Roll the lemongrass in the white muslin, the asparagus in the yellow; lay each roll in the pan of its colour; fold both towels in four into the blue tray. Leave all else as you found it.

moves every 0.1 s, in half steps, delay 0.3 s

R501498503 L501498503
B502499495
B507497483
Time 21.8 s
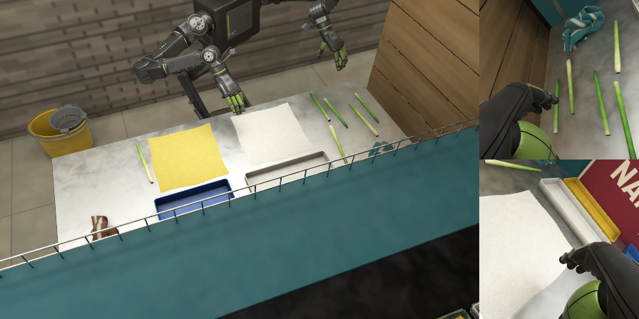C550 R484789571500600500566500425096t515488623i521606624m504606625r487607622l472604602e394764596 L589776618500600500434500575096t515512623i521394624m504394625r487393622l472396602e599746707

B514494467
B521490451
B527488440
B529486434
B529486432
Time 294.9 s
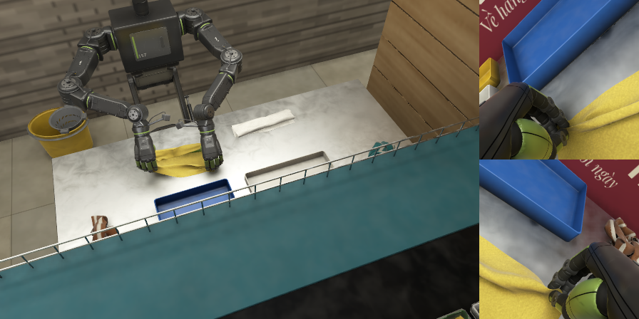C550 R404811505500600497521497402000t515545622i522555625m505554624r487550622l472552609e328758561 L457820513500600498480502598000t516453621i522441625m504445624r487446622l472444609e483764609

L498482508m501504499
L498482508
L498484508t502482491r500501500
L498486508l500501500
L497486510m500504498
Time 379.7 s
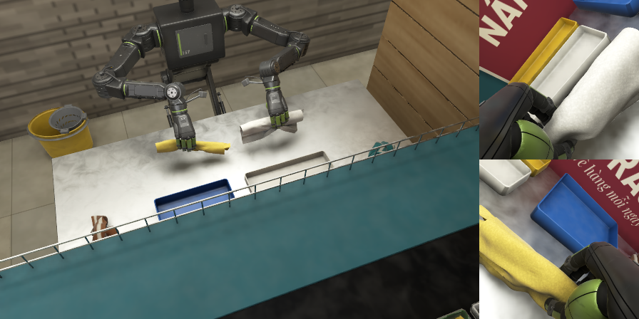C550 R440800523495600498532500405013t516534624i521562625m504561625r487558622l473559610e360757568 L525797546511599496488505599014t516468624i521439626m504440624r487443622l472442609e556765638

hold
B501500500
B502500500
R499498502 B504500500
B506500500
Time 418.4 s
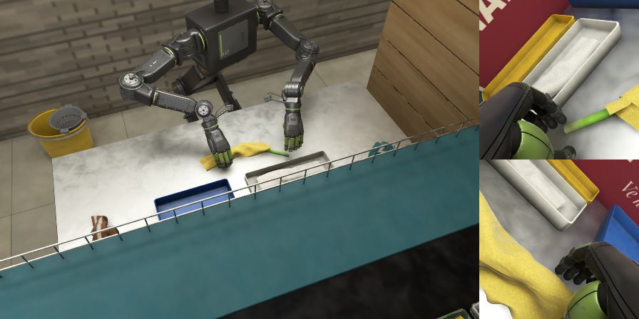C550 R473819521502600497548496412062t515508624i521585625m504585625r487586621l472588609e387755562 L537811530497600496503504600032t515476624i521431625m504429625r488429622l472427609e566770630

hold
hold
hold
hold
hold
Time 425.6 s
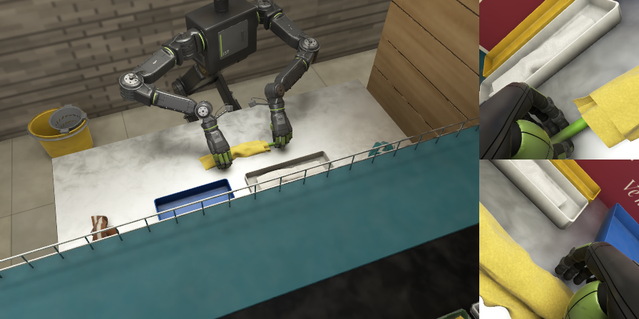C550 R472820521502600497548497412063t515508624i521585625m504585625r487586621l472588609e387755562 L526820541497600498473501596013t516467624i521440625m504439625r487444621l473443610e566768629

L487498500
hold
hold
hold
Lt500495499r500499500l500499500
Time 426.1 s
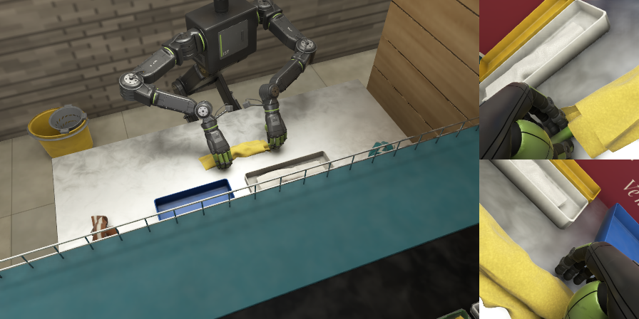C550 R472820521502600497548497412062t515508624i521585625m504585625r487586621l472588609e387755562 L522820540497600498473501596013t516467624i521440625m504439625r487444621l473443610e563767627

Lt500498500i500501500m500500499r500497500l500496500
Lt499503500i500496500m500496500r500495500l500494500
Lt499505500i500495500m500496500r500491500l501493500
Lt499505500i500495500l500493500
Lt500503500i500498500
L509498505t500501500
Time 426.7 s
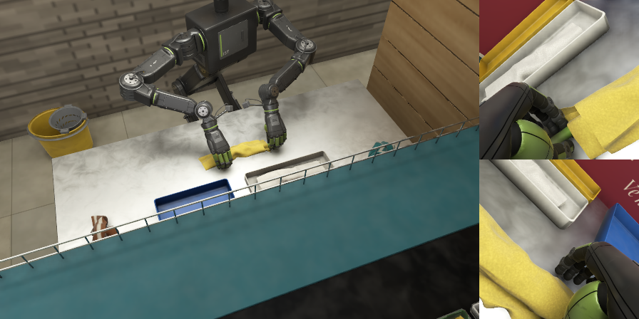C550 R472820521502600497548497412062t515508624i521585625m504585625r487586621l472588609e387755562 L522820540497600498473501596015t516468624i521439625m504438625r487441621l472439610e563767627

L523498508
L535498511
L540496514
Rt499501500 L536496514t500497500i500501500r500503500l500503500
L528498512t500494499i500503500m500501500r500502500l500501500
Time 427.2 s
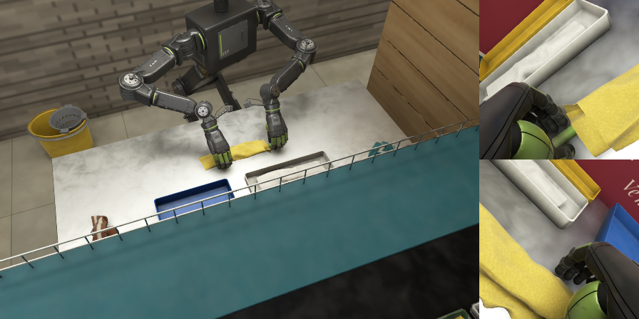C550 R472820521502600497548497412062t515508624i521585625m504585625r487586621l472588609e387755562 L524820540497600498473501596023t515472624i521434625m504435625r487434621l472432610e565767628

Rt500501501 L516498508t500495500i500505500m500505500r500504500l500504500
L506498505t500498500i500501500m500501500r500503500
R499500502 L500498504t500496499i500502499m500501499r500505500l500505500
Lt500497500i500505500m500505500r500505500l500504500
L494498503i500504500m500504500r500505500l500504500
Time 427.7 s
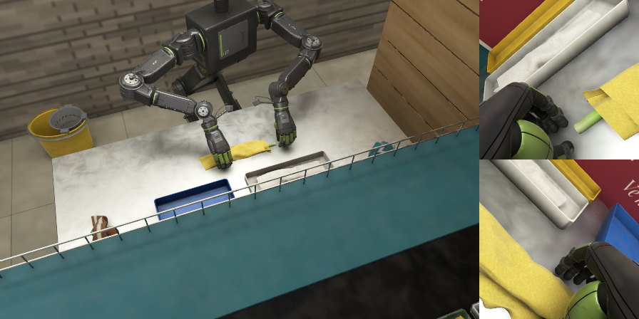C550 R472820521502600497548497412062t515508624i521585625m504585625r487586621l472588609e387755562 L532820543497600498473501596016t515468624i521437625m504436625r487436621l472434610e570767632

L487498502t500498501i500504501m500504501
Rt500500499 L480498499t500501500i500501500m500499500
L475498496t500496499i500503499m500502500
L471498494t500494498i500504498m500503499
L471498494i500503499
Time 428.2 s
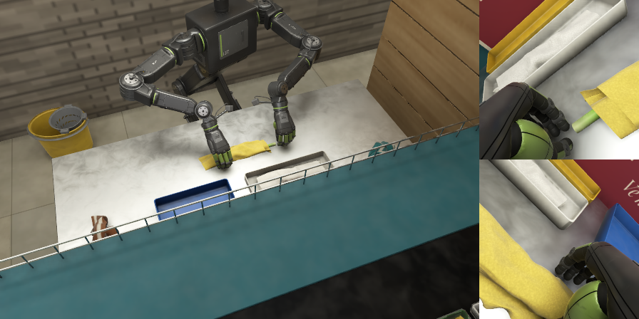C550 R472820521502600497548497412062t515508625i521585625m504585625r487586621l472588609e387755562 L531820543497600498473501596008t515464624i521442625m504441625r487443621l472441610e570767632

L473498495
L473498495t500499500
L473498495
L476496494
L481496497t500503501i500498501m500499501r500505500l500505500
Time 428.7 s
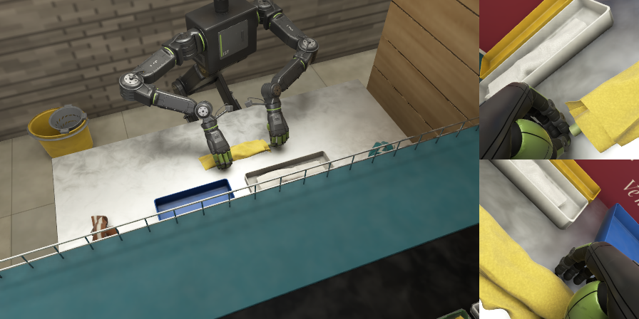C550 R472820521502600497548497412062t515508624i521585625m504585625r487586621l472588609e387755562 L523820541497600498473501596000t515459623i521446624m504444625r487444621l472441610e565767628

L485498499t500499500i499500500m500501500
L489498499i500501500m500501500
Ll501502500
Rt500501501 Lt500503501i501498501m500499500r500495500l501496500
Li500498501
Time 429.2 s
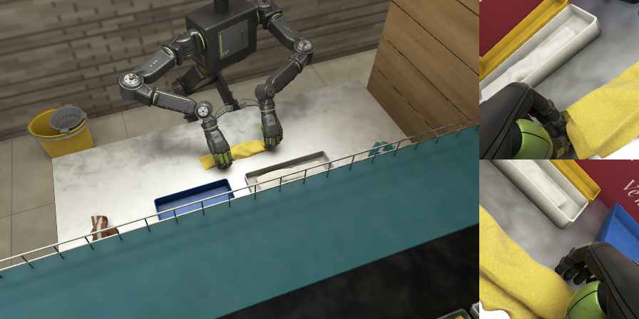C550 R472820521502600497548497412062t515508624i521585625m504585625r487586621l472588609e387755562 L517820539497600498473501596000t515460623i521445625m504444625r487448621l472445610e561767625

hold
hold
hold
R501498503 L512498506
R501494503 L526496511t500501501l500499500
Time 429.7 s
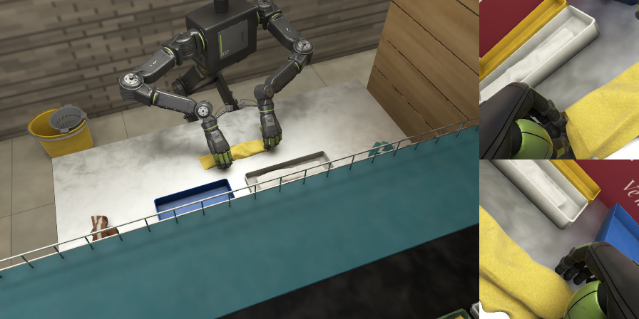C550 R472820521502600497548497412062t515508625i521585625m504585625r487586621l472588609e387755562 L517820539497600498473501596003t515461624i521444626m504444625r487444621l473442610e560767625

R503488504t500500499 L538492518500498500500
R505484507 L543488522t500503500i500497499m500497500r500497500l500497500
R512486511500504500500 L543476529496494498500i500497500
R518490514500506500500t500499500i500501500m500501500 L537462537495490497500t500505500i500495500m500495501r500495500l500495500
R519494515498506499500 L532454542495486497500i500496500e535486527
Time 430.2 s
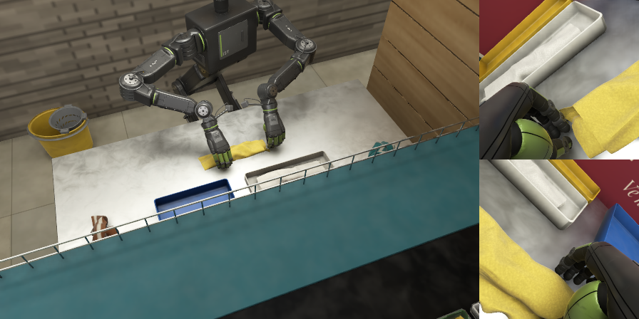C550 R473819521502600497548497412062t515509625i521585625m504585625r487586621l472588609e387755562 L521819541497600498473501596004t515463625i521444626m504444625r487444621l473441610e564767627

R519496515498506499500 L530454543493486496500t500506500i500495500m500495500r500495500l500495500
R521496516500506500500 L528454542494486495500i500496500m500496500r500496500l500496500
R521496516500506500500r500501500l500501500 L528452542496486495500t500505500i500496500m500496500r500495500l500496500
R521498516500506500500 L530452543496486495500t500504500i500496500m500496500r500495500l500496500
R521498516500506500500 L530454543496488495500t500505500i500495500m500495500r500495500l500495500
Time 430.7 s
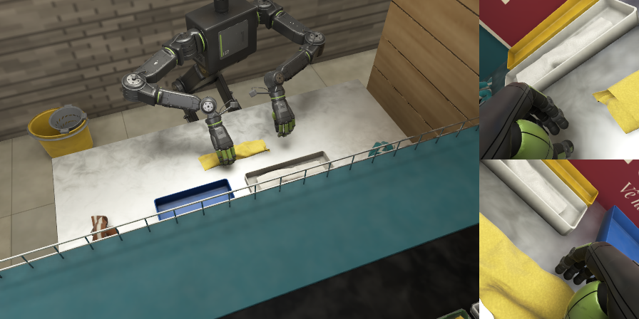C550 R477818524502600497544496410064t515508624i521586625m504586625r487586621l472588609e391755559 L532809551500600493463507593018t515469625i521437625m504437625r487436621l473434610e576762636

R521496516500506500500 L528454542496488495500t500505500i500495500m500495500r500496500l500495500
R521498516500506500500t500499500e530492486 L528454542496486495500t500505500i500495500m500495500r500496500l500496500
R515502510499504502500 L525458538496488495500t500504500i500496500m500496500r500496500l500496500
R510506507 L523462534496490495500t500504500i500496500m500496500r501496500l500496500
R504508505500502500500 L519468528497490496500
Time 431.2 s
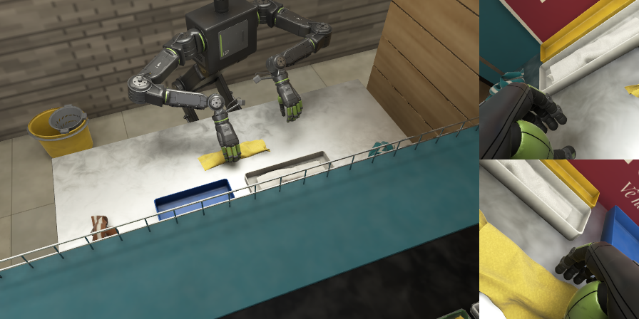C550 R483817528502600497538496408064t515508624i521586625m504586625r487587621l472589609e398754555 L540797561506599488452513587032t515476624i521430625m504430625r487429621l473427610e582755643

R501504503 L514476521499492497500
R501502503 L507486513
hold
hold
hold
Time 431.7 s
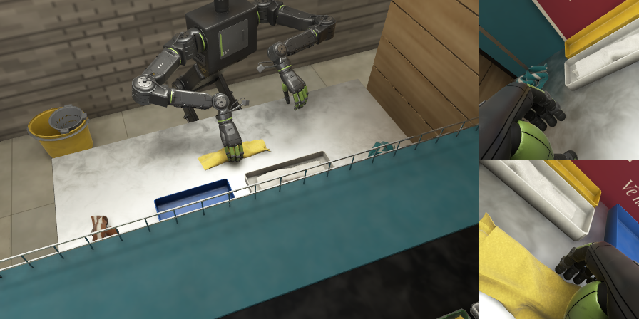C550 R485819529501600497536496407064t515507624i521586625m504586625r487587621l472589609e400754554 L545789568510599486445517582041t515481624i521425625m504425625r488425621l473423610e585751647

hold
R499498502
R499500502498498499500t500498500i500502500m500502500r500502500l500502499
R499502506
R496500512t500497500i500504500m500504500r500504500l500503499
R495498513
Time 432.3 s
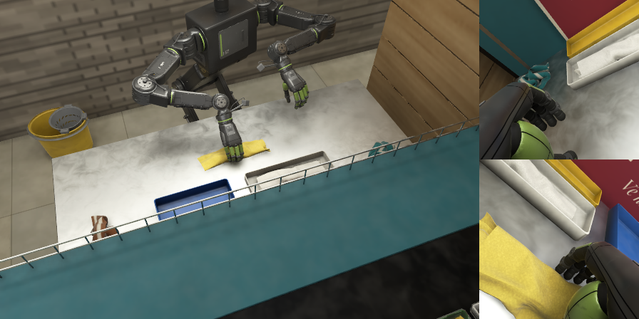C550 R485819529502600497537496407064t515507624i521586625m504586625r487587621l472589609e400754554 L545789568510599486445517582041t515481624i521425625m504425625r488425621l473423610e585751647

R495496513t500496500i500504500m500504500r500504500l500506498
R497498514
R497498514t500496500i500503500m500503500r500503500l500503499
R495498513
R495496513t500497500i500502500m500502500r501502500l500502499
